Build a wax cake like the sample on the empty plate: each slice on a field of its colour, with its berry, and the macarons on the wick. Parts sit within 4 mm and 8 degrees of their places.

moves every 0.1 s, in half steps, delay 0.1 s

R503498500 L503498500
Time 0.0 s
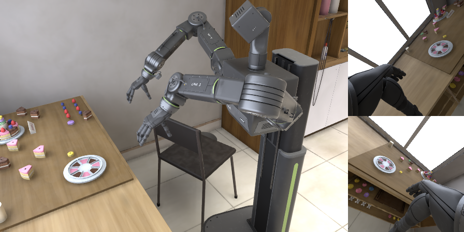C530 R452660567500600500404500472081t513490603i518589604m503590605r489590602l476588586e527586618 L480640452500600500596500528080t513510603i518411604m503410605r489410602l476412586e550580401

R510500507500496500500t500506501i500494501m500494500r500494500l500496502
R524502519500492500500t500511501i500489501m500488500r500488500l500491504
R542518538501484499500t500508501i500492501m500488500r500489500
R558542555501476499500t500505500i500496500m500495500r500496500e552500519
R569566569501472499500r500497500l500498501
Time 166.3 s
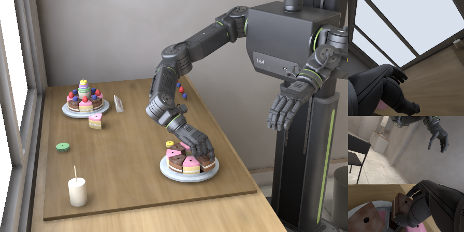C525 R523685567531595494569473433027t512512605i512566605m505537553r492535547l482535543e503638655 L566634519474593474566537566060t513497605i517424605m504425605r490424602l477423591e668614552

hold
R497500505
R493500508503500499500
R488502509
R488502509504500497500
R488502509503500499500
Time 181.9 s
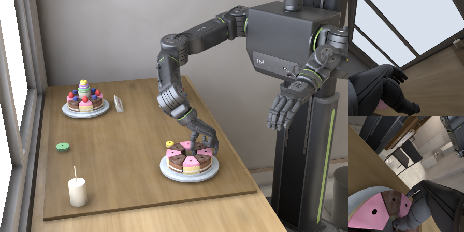C525 R524687577501598480600500506037t512505604i512572605m506537557r492535549l482534545e501629654 L566634519474593474566537566060t513497605i517424605m504425605r490424602l477423591e668614552

R501492503i501500500
R501478503m500500503r500500502l501499503
R501458503t500501500r500500502e496474500
R500432504l500500501e492460502
R500416504r500500502l500500501e492452502
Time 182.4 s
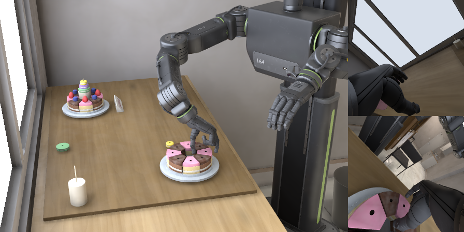C525 R524684577501598480600500506036t512505604i513573605m506536562r492534553l482533549e501627655 L566634519474593474566537566060t513497605i517424605m504425605r490424602l477423591e668614552

R501416503
R501430503
R501452503500500500500
R501468503e500476496
hold
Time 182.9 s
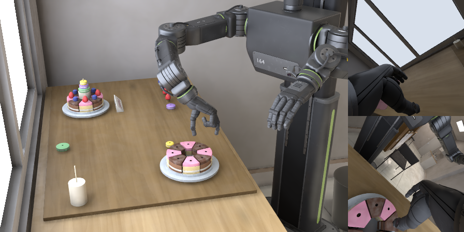C525 R524668577501598480600500506036t512506604i513573605m505536562r492534555l482533550e499618656 L566634519474593474566537566060t513497605i517424605m504425605r490424602l477423591e668614552

hold
hold
hold
B500501498
B501505492
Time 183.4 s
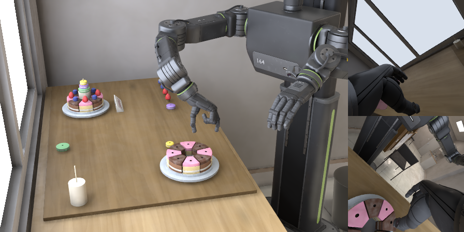C525 R524667578501598480600500505036t512506604i513573605m505536562r492534555l482533550e499616656 L565634519474593474566537566060t513497605i517424605m504425605r490424602l477423591e667614552

B502511481
B503518469
B504524457
B505529447
B506534438
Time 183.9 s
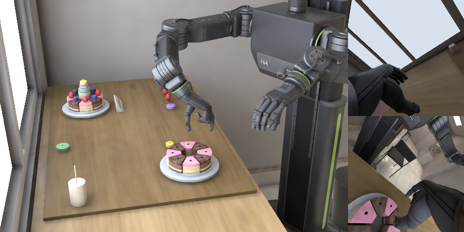C525 R519667580499598480600500495036t512506604i513573605m505536562r492534555l482533550e502616659 L554634518471593476572537559060t513497605i517424605m504425605r490424602l477423591e661614542

B508539431
B509542426
B509544421
B509545419
B510545418
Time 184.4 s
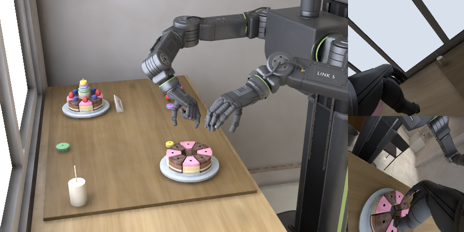C525 R508667588494598481595500469036t512506604i513573605m505536562r492534555l482533550e512616668 L526635518466593485585537538060t513497605i517424605m504425605r490424602l477423591e636614515

B510545419
B509543422
B508541427
B508537433
B507533441
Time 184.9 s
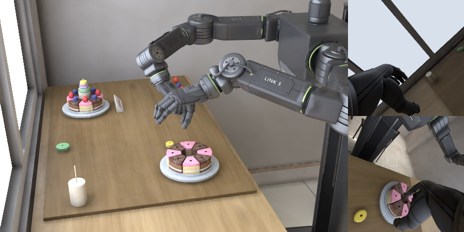C525 R498667600488598484582500442036t512506604i513573605m505536562r492534555l482533550e527616677 L495634529463593496592537511060t513497605i517424605m504425605r490424602l477423591e595614491

B505527450
B503522461
B502516472
B502509484
hold
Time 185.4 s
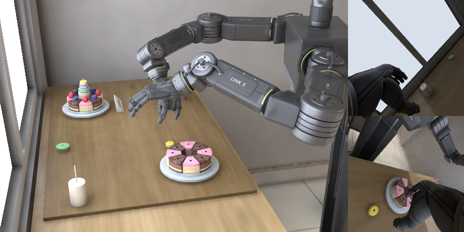C525 R495667606486598485573500432036t512506604i513573605m505536562r492534555l482533550e534616679 L482634536463593501593537499060t513497605i517424605m504425605r490424602l477423591e577614486

hold
hold
hold
hold
hold
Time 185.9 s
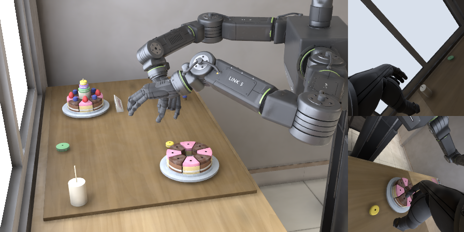C525 R495667607486598485573500432036t512506604i513573605m505536562r492534555l482533550e534616679 L482634536463593501593537498060t513497605i517424605m504425605r490424602l477423591e577614486

hold
hold
R502500517500506500500t501501500i500498500
R502504538501512498500t501507500i500493500
R502510572505524496500t500503500i499495500
R501514598506532494500t500506500i500495500r500500499e525500584
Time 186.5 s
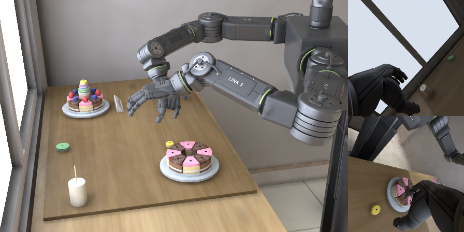C525 R495667610486598486570500429031t513509604i513569605m505536562r492534555l482533550e535617684 L482634536463593501593537498060t513497605i517424605m504425605r490424602l477423591e577614486

R501516619507540492500t500501500i500498500r499500500e535498594
R499518627505542491500t500504500i500495500e541498596
R500518630505544491500t500504500r500500501e548500592
R500518630505544491500t500504500e549502586
R499518632506544489500t500502500i500497500e553502579
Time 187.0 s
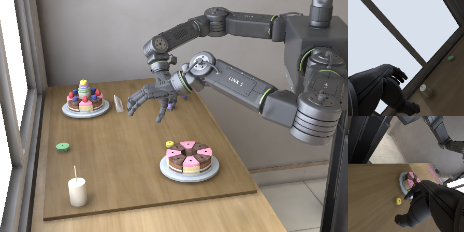C525 R495671633488599493549500413024t513513604i512563605m506536562r491533555l482533550e542616701 L482634536463593501593537498060t513497605i517424605m504425605r490424602l477423591e577614486

R499520632504544489500t500507499i501491499m500500499r500500499l500500499e553504570
R499518632503544490500t500501500i501498500m500501500r500501500l500500501e551502565
R499520632503544490500t500501500i500502500l500500501
R499518632501544489500
R500520630501544489500
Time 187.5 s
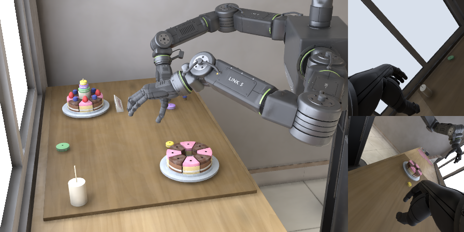C525 R494676664495600499515500401018t513518604i513560605m506537562r492534556l482533551e557617719 L482634536463593501593537498060t513497605i517424605m504425605r490424602l477423591e577614486

R500518630501544489500r500499500l500500499e543508537
R500520630501544489500e540504531
R498518624499542490500e530506524
R498520615499538490500e525510516
R500522596499532493500e515510510
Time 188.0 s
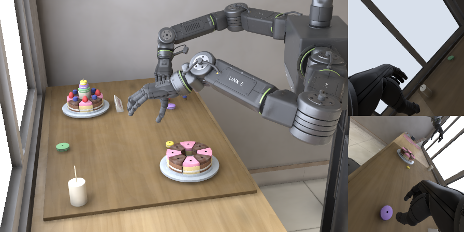C525 R494680692503600499482499402019t513517604i513562605m506537562r492533556l482533550e565619726 L482634536463593501593537498060t513497605i517424605m504425605r490424602l477423591e577614486

R501526573500524496500e511514506
R502526547501516498500e504512502
R501522523501508498500
R501512507
R502506501
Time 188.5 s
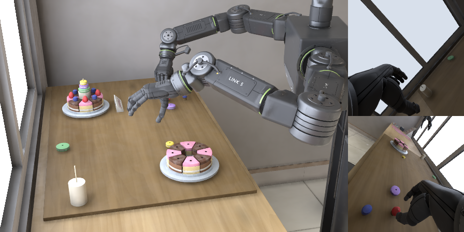C525 R493685705507600497468500405019t513517604i513562605m506537562r492533556l482533550e566621727 L482634536463593501593537498060t513497605i517424605m504425605r490424602l477423591e577614486

hold
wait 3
R501498498
R500498496
hold
hold
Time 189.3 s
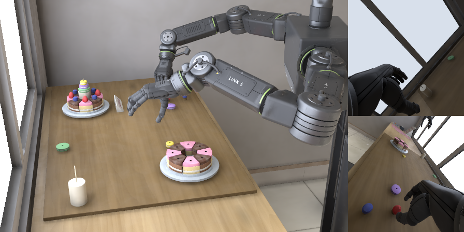C525 R493686704507600498468500405019t513517604i513562605m506537562r492533556l482533550e566622726 L482634536463593501593537498060t513497605i517424605m504425605r490424602l477423591e577614486

hold
R503512499
R504526502
R504536502
R502538501500502500500
R503528499
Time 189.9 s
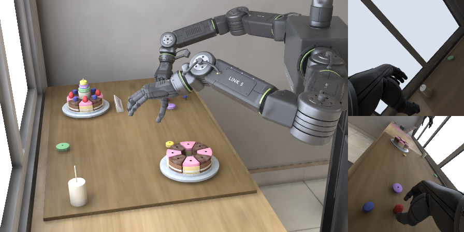C525 R493689704507600498468500405019t513517604i513562605m506537562r492533556l482533550e566623726 L482634536463593501593537498060t513497605i517424605m504425605r490424602l477423591e577614486

R503520499t500502500i500497500
Rt500508500i500492500
R503504499t500510500i500490500
R503502499t500505499i500495499r500501499
Rt500509498i501492498m500500497r500500498l500501498
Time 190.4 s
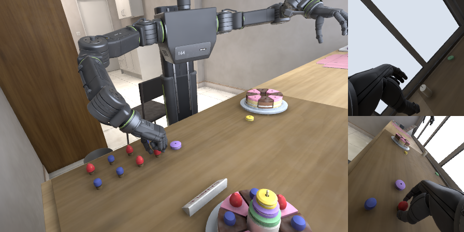C527 R479585362499600507599500510010t513524605i513555606m506537562r492533556l482533550e429516418 L636525423515593466462537585060t513497605i517424605m504425605r490424602l477423591e642505530

Rt501511496i502489496r500500497l501500498
Rt501511497l501500498
Rt501511497i502489497m500500497r500500498l501500498
Rr500500498
Rm500500497r500500498l500500498
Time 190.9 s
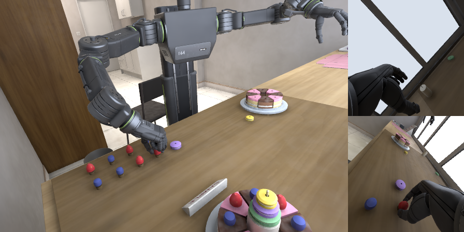C527 R479585362499600507599500510008t513525604i513554605m506537559r492533553l483533547e429516418 L636525423515593466462537585060t513497605i517424605m504425605r490424602l477423591e642505530

Rm500500497r500500498l500500498
hold
R498496501m500500498r500500498l500500498
R500482503
R504466505m500501498r500501498l500501499
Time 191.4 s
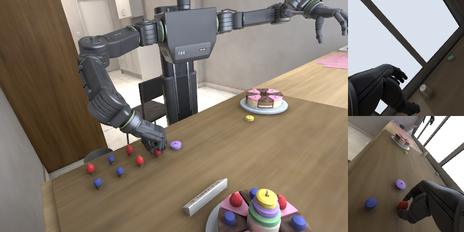C527 R479585362499600507599500510008t513525604i514554605m506537555r492533550l482533545e429516418 L636525423515593466462537585060t513497605i517424605m504425605r490424602l477423591e642505530

R525452521
R550448541e481470509
R576458563e485468506
R594470578r499501499l500501499
R603480586
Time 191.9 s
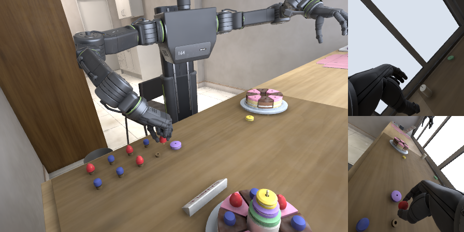C527 R488576369499600507599500510009t513525604i514554605m506538553r492534548l482534544e425510420 L636525423515593466462537585060t513497605i517424605m504425605r490424602l477423591e642505530

R605482586
R605482586e518482487
R607484588e531480482
R607484588e542478477
R607484588e548480475
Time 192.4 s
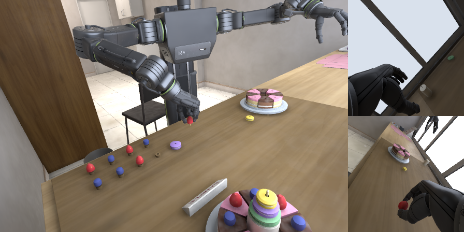C527 R508573385499600507599501510009t513525604i514554605m506538553r491535547l482535543e428507418 L636525423515593466462537585060t513497605i517424605m504425605r490424602l477423591e642505530

R607484588e559478472
R605482586e570472471
R605484586e580470471
R605482586e590466474
R604482588t502511497i501489497r500501500e598462478
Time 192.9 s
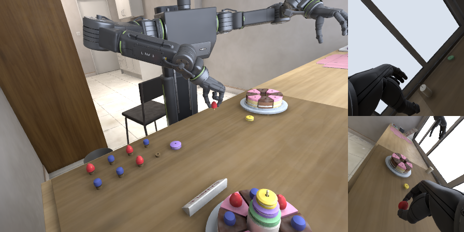C527 R534569406499600507599501510009t513525604i514554605m506538553r491535547l482535543e445500411 L636525423515593466462537585060t513497605i517424605m504425605r490424602l477423591e642505530

R604482588
R604482588
R604484588
R604484588e620470504
R603484586e621472513
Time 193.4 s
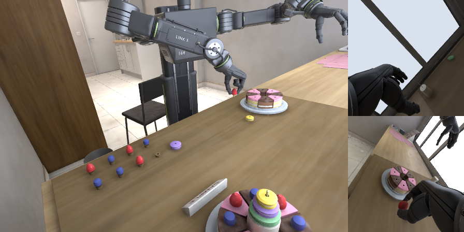C527 R557565424499600507599501511009t514525604i513554605m506538553r491536547l482535543e469492409 L636525423515593466462537585060t513497605i517424605m504425605r490424602l477423591e642505530

R600486583e619478520
R594492578e608492523
R577506565e593506522
R559518551500498497500e573516518
R535524531
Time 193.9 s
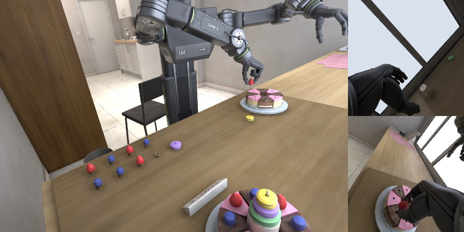C527 R577564441499600507599501511009t514525604i513554605m506538553r491536547l482535543e491490414 L636525423515593466462537585060t513497605i517424605m504425605r490424602l477423591e642505530

R516522515
R505514506
hold
hold
hold
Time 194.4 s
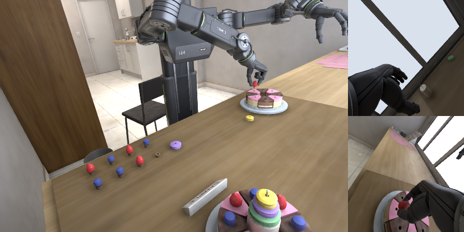C527 R581568444500600507599500512009t514525604i513554605m506538553r491536547l482535543e495492415 L636525423515593466462537585060t513497605i517424605m504425605r490424602l477423591e642505530

hold
hold
R494500499
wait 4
R497500502
R498504504498502501500
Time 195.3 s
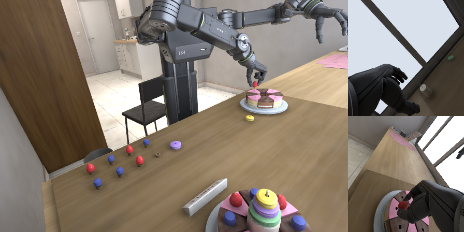C527 R581568443500600507599499511009t514525604i513554605m506538553r491536547l482535543e494492414 L636525423515593466462537585060t513497605i517424605m504425605r490424602l477423591e642505530

R498510507
R499512508
R498512507
R498510504
R497510502
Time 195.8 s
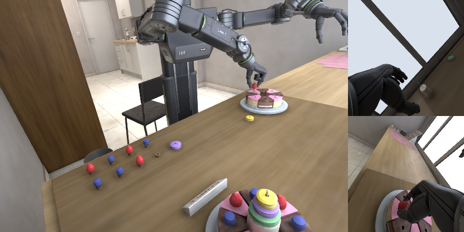C527 R581571444499600506599500511009t514525604i513554605m506538553r491536547l482535543e495493415 L636525423515593466462537585060t513497605i517424605m504425605r490424602l477423591e642505530

R497510502
R497508502e500516497
Re498514497
R498500501500500500500t500511497
hold
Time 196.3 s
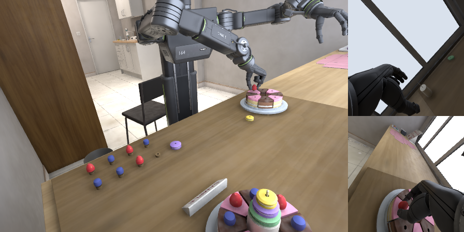C527 R581572444499600507599500511009t514525604i513554605m506538553r491536547l482535543e495496414 L636525423515593466462537585060t513497605i517424605m504425605r490424602l477423591e642505530

hold
hold
R497502502
R497504502
R497506502
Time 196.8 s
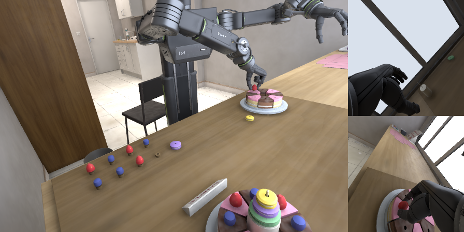C527 R581573444499600507599500511009t513525604i513554605m506538553r491536547l482535543e495496414 L636525423515593466462537585060t513497605i517424605m504425605r490424602l477423591e642505530

Rt500508498i501492497
Rt500503499i500497499
Rt500499500i500501500
Rt500499500i500501500
Rt500498500i500502500
Rt500498500i500502500
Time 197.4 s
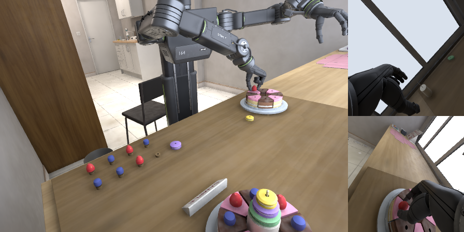C527 R581573444499600507599500511011t513523604i513556605m506538553r491536547l482535543e495496414 L636525423515593466462537585060t513497605i517424605m504425605r490424602l477423591e642505530

Rt500497500i500503500
Rm500499503r500500501l500499502
R497496500m500499506r500497503l500499503
R497482500t500499500m500498506r500498505l501498504
R496464501t500499500m500499506r500499503l501499504
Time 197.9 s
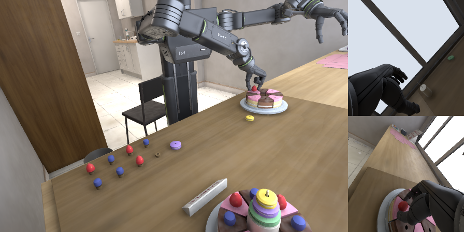C527 R581573444499600507599500511015t513520604i513559605m506537557r491534549l482534545e495496414 L636525423515593466462537585060t513497605i517424605m504425605r490424602l477423591e642505530

R496442501r500500502l500500503
R488428497t500497500i500502500m500501503r500500502l500500502
R463436480
R430456462r500500502l500500501e424472484
R403482445r500500502l500500501e397486478
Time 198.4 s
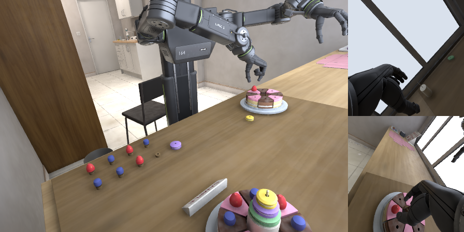C527 R578561442499600506599500510019t513518604i513561605m506537562r492534553l482533549e487489413 L636525423515593466462537585060t513497605i517424605m504425605r490424602l477423591e642505530

R390500437e386500479
R384510433e379510484
R382512433r500500501
R380514431
R380514431
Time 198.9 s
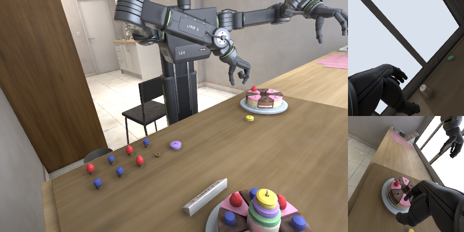C527 R555561428500600507599500510019t513517604i513561605m506537562r492534555l482533550e461490410 L636525423515593466462537585060t513497605i517424605m504425605r490424602l477423591e642505530

R380516431e376534516
R380516431e384534525
R380516431e388534533
R380514431e392536539
R380514431e406538541
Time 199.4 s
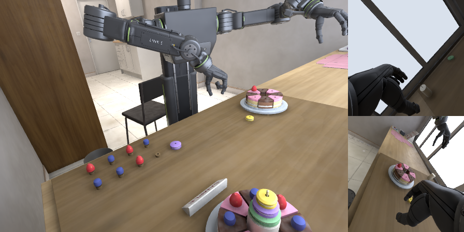C527 R530564413500600507599500510019t513517604i513561605m506537562r492534556l482533550e435497415 L636525423515593466462537585060t513497605i517424605m504425605r490424602l477423591e642505530

R379516430e417536543
R380516431e424528545
R382516430e439522542
R382514430
R382514430
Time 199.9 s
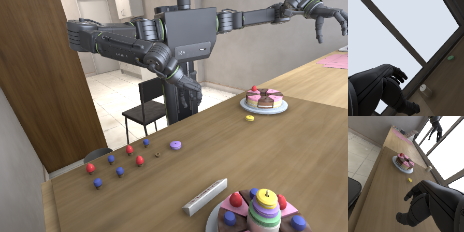C527 R505567398500600507599500510019t513517604i513561605m506537562r492534556l482533550e418504425 L636525423515593466462537585060t513497605i517424605m504425605r490424602l477423591e642506530

R380512431
R380514431
R387514434e485508513
R395516438e494504505
R411522449
